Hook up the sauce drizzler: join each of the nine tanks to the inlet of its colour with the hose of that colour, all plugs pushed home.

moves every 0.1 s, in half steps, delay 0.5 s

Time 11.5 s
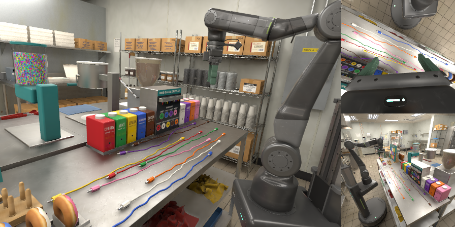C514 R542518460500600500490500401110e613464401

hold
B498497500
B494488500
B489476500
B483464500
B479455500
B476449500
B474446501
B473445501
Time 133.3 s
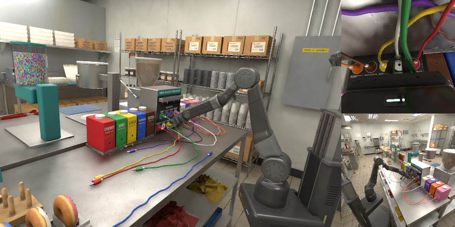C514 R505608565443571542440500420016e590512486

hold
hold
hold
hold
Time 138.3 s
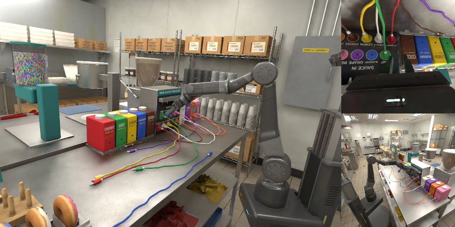C514 R498578546434570525465500406027e604505475

R438536410500452500500
R438536410498452501500
R439536412500452500500
R442532419500456500500
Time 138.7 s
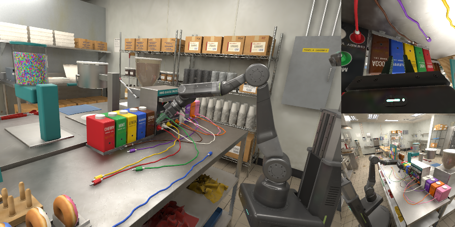C514 R482587524429571496505500400027e592509477

R453526432500462500500
R471516454498474501500
R490506480
R501500497500498500500
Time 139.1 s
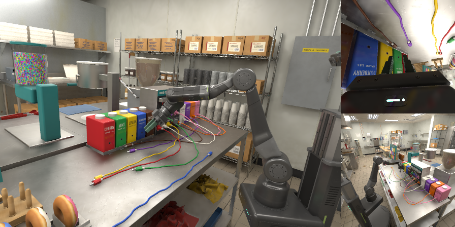C514 R469594507434571474537500407027e582514479

hold
hold
hold
R497520495
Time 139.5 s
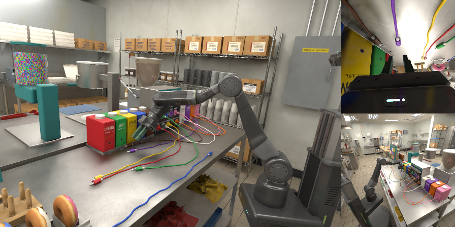C514 R458601492445571456562500422027e569522480

R494542492
R491554491
R495554494
R497544495
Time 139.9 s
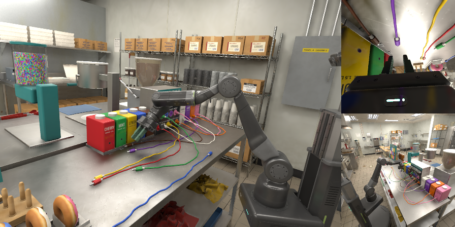C514 R459601492445571456562500422027e569522480

R501530497
R501514497
hold
R502498499
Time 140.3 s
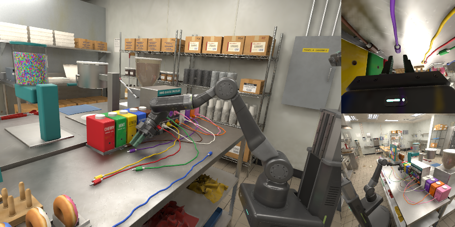C514 R457610490445571456562500422027e566524480

R502498499500500500473
R502498499
hold
hold
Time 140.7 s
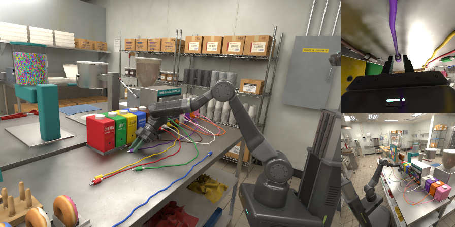C514 R456616490445571456562500422027e563527481

hold
hold
R506470499500502500500
R509440500500504500500
R518418509500508500500
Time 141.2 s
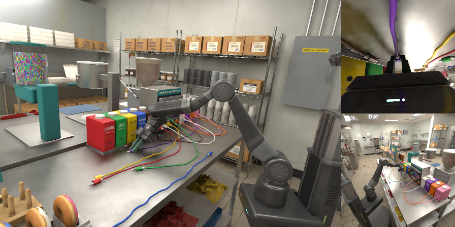C514 R456616490445571456562500422016e563527481

R526410525500514500500
R537410544500524500500
R548420561500532500500
R559438574501538502500
R565456582500544500500
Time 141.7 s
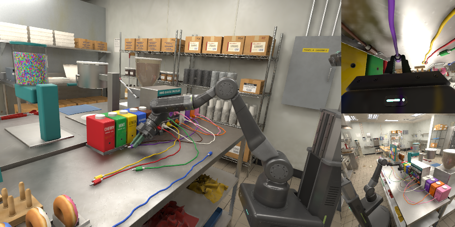C514 R458608490444571457560500420016e566524480

R567470587500546500500
R570478593502546499500
R573482593502546499500
R574484591502544499500
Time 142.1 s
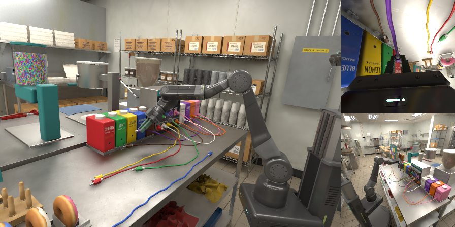C514 R466589502436570469543500410016e579515478

R574484591502544499500
R573482593500544500500
R573482593500542500500
R573488593501540497500
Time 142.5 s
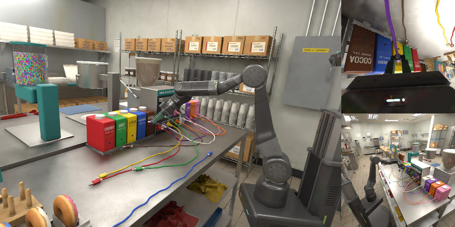C514 R482583522429570493509500400016e594508476

R572494592502536499500
R568502593500534500500
R564510593500532500500
R555518589502526499500
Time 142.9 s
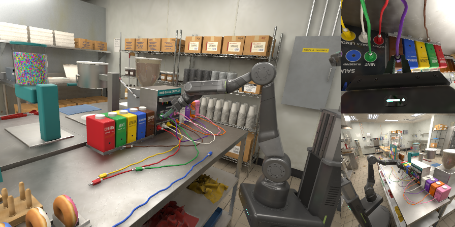C514 R500579545432570519472499404016e605504476

R534528573502518499500
R514534556502512499500
R496534533
R488528517
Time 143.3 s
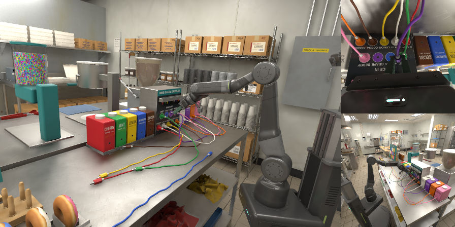C514 R513579563438571534451499413016e607504477

R492516506500500500500
R497504499
hold
hold
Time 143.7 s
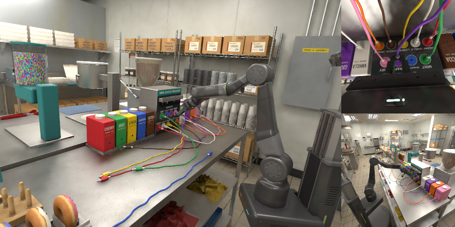C514 R518587579443571543440500420016e602507486

R491492504
R483488511
R478488513
R478490513
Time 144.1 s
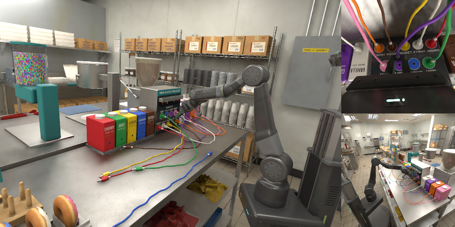C514 R517589580443571543440500420016e600508487

R480494514
R480496514501498502500
R478498515502498504500
R470496521505500506500
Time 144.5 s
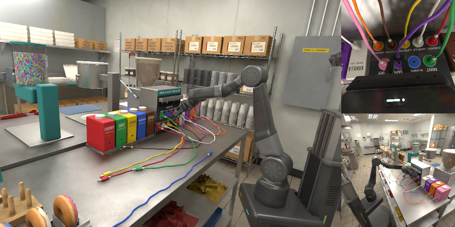C514 R515588582444571542440500420016e599509488

R470496521
R466496526508500507500
R466496526
hold
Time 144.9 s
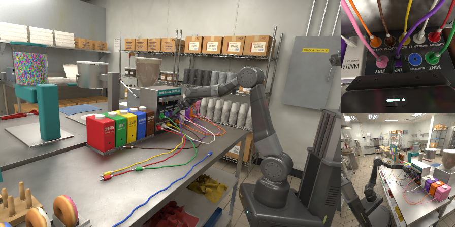C514 R510587585443571542441500420016e596511491

R478496515505500506500
R487496509504500504500
R495496503502500504500
R501496497500500500500
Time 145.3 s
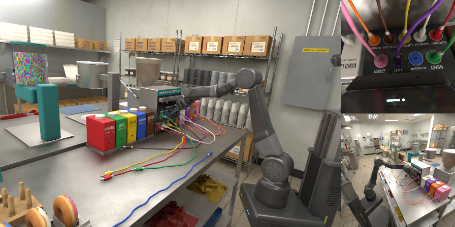C514 R509587586443571542440500420016e594512493

R503498496
hold
hold
hold
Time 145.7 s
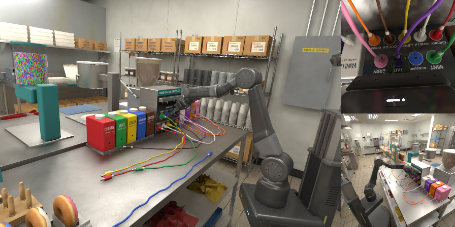C514 R509587586443571542440500420016e594512493

hold
hold
R504498496
hold
hold
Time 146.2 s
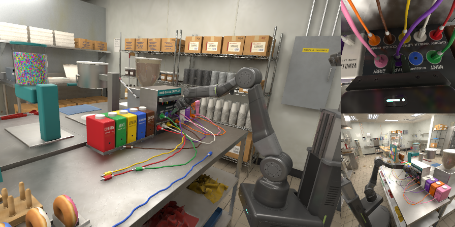C514 R509587586443571542440500420016e594512492

R504498496500500500511
hold
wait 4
R507490492
R516476483
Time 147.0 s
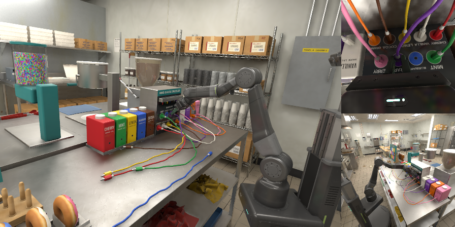C514 R509587586443571542440500420016e594512492

R517466463500494500500
R508466438500484500500
R492472415500474500500
R472478398500464500500
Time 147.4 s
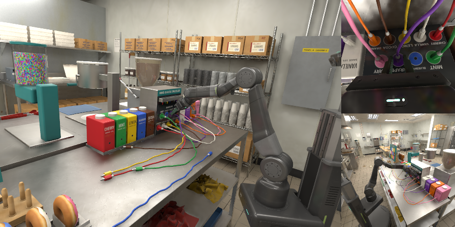C514 R510587585443571542440500420027e595511492

R456490388500458500500
R446500386500456500500
R440514391500454500500
R438530397500456500500
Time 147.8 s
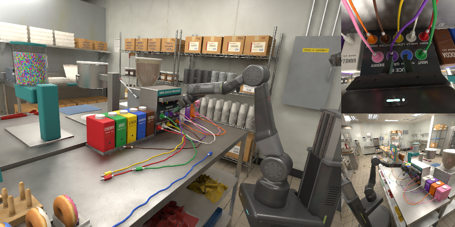C514 R511581576440571537447500415027e600508486

R434544401498458501500
R433552404498458501500
R431554409500458500500
R428554413500458500500
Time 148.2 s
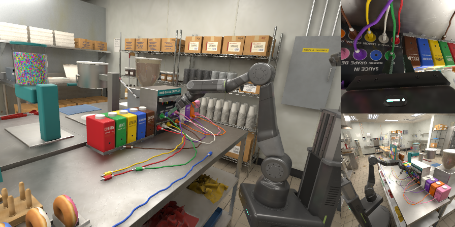C514 R501580552432571517476501403027e603505480

R432550422500462500500
R443542434498468501500
R463528456498478501500
R484512481500490500500
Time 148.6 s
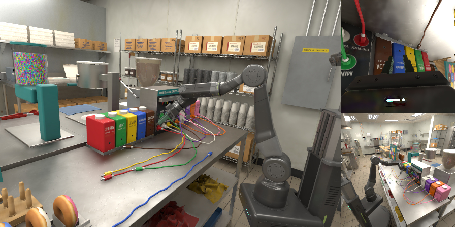C514 R484591528430571492512500401027e592509481

hold
hold
hold
hold
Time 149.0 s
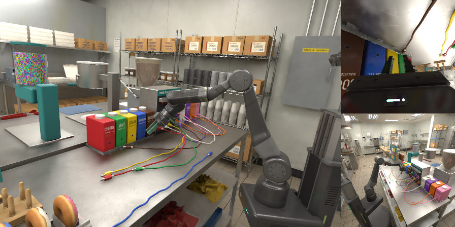C514 R471601514434571475535500406027e580515483

hold
R501498502
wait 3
R485502487500506500500
R468508476500514500500
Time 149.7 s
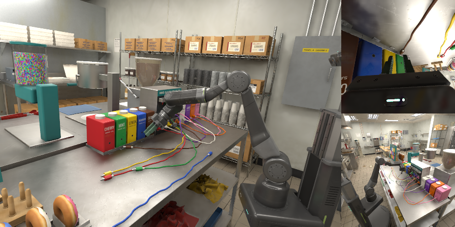C514 R471601514434571475536500407027e580516483

R453514468501520502500
R447516464501524502500
R443516461500524500500
R446516462500522500500
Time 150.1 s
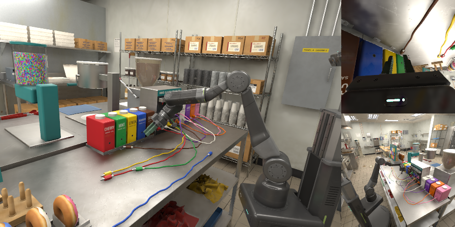C514 R471601514434571475535500406027e580516483

R456522470500518500500
R470524479501514502500
R483530488501508502500
R494532496
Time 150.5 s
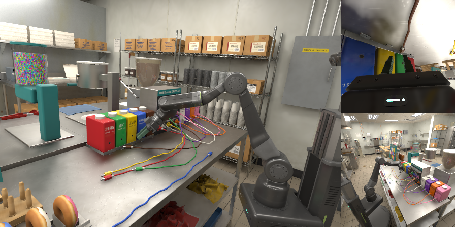C514 R459604507431571486520500402027e575518478

R500530500
R502522499
R502510499
hold
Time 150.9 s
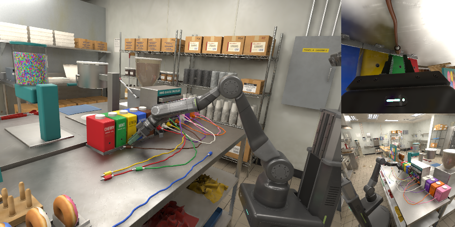C514 R450610501430571494508500400027e568521473

hold
R502500499500500500473
hold
R502498499
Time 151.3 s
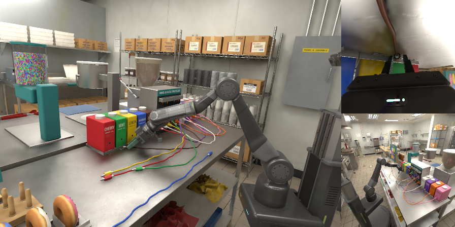C514 R450616501429571495507500400027e564524473

hold
hold
hold
hold
hold
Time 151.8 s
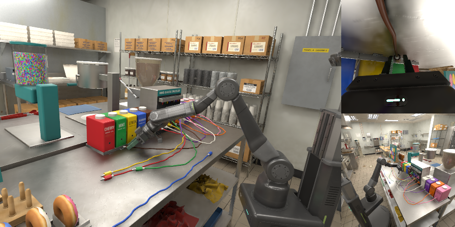C514 R450616501429571495508500400023e564524473

R509472496
R517442494500502500500
R530416497500508500500
R538406506500514500500
R552408519500522500500
R566424534500532500500
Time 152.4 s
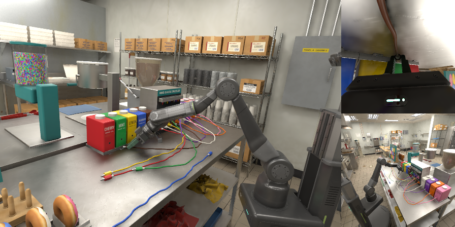C514 R450616501429571495508500400016e564524473

R580450550500540500500
R588476561500546500500
R584500575500546500500
R575520584502546499500
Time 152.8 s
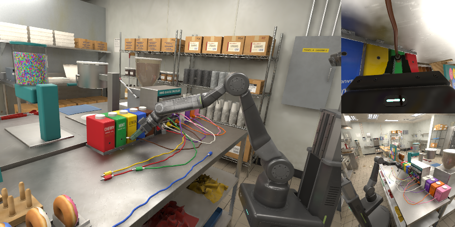C514 R455600501429571499502500400016e575516470

R566538588502542499500
R554548583500534500500
R534554570500524500500
R512554552500514500500
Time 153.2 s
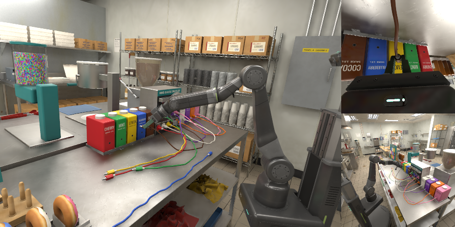C514 R474588513433571522469499405016e592508468

R496546533
R487532520
R490516507
hold
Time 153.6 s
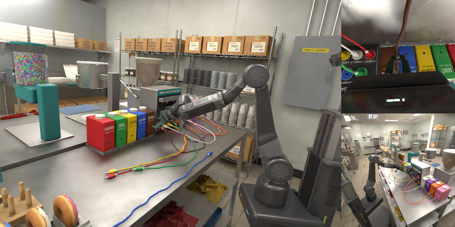C514 R487597532442571540443500418016e590509473

hold
hold
hold
R494492505500502500500
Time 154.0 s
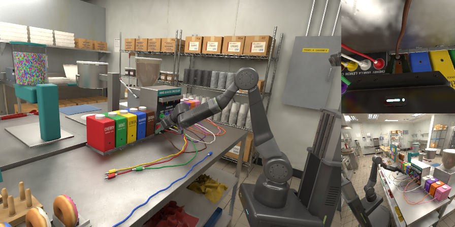C514 R486607539444571542440500420016e584512477

R485488510
R481490512
R482492513
R480494514
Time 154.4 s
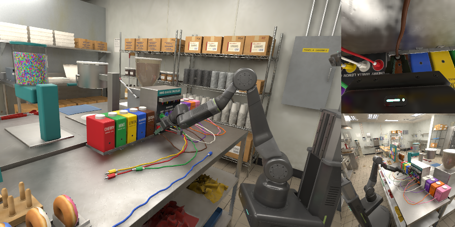C514 R486607539443571542440500420016e584512477

R480496514501502502500
R479498517504502503500
R474498520505500506500
R474496520
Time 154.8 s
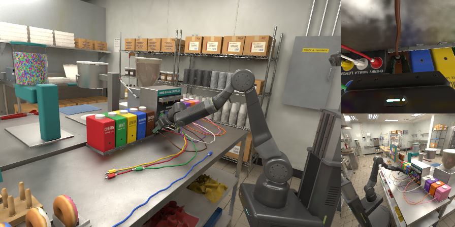C514 R482605541444571542440500420016e582513478

R469496524504498507500
R472496520
R474496520
R480496514504500505500
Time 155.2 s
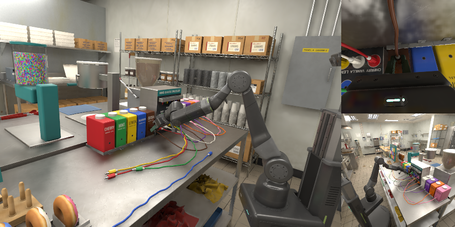C514 R479605543444570544439501421016e579515479

R489496510502500504500
R497496504501500502500
R504498498500500500500
R504498498
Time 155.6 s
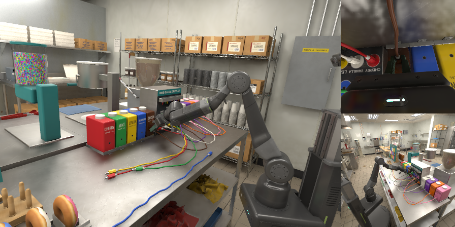C514 R478605544444570543439500420016e577516480

hold
hold
hold
R504498498500500500511
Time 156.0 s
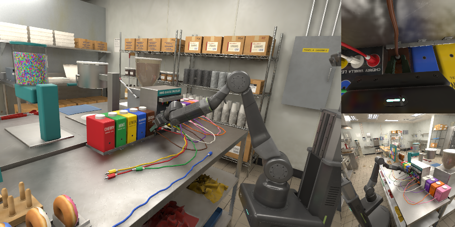C514 R478605544444571543439500421016e578516479

hold
hold
hold
hold
hold
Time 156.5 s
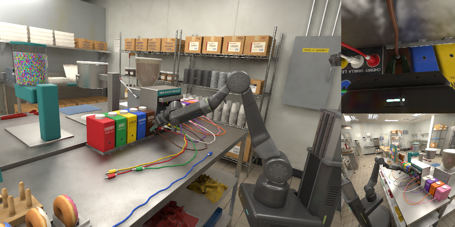C514 R478605544444571543439500421016e578516479

R504496498
R513484489
R520472477500498500500
R516468456500492500500
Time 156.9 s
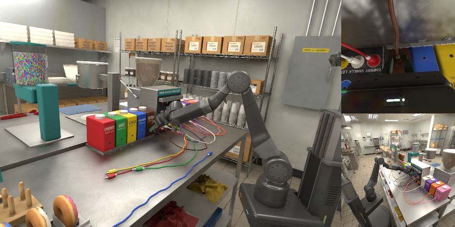C514 R478605544444571543439500421027e579515479

R504474436500482500500
R484484412500472500500
R468496395500464500500
R462500387500460500500
R461500385500460500500
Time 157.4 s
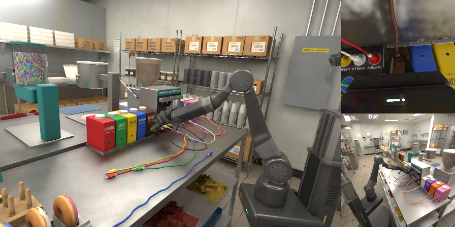C514 R480602542444571543440500420027e582513477

R461502385498460501500
R460502386498458501500
R460502386500458500500
R462502387499460498500
